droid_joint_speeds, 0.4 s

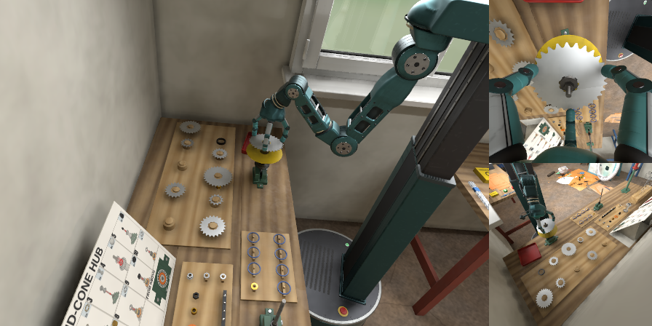R joints -3 10 125 -11 -101 -154, 442 16 201, -1 14 -99, -90 43 8, 109, tips 0 -65 153, 54 31 153, -53 31 153. Torso joints 728. Base. Camera 321 980 914, 15 -74 -66, -95 -29 11

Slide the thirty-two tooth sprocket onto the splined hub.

[-0.15, -0.01, 0.00, -0.22, 0.01, 0.00, 0.36, 0.000, 0.000, 0.000, 0.000, 0.000, 0.000, 0.000, 0.000, 0.000, 0.000, 0.000, 0.000, 0.000]
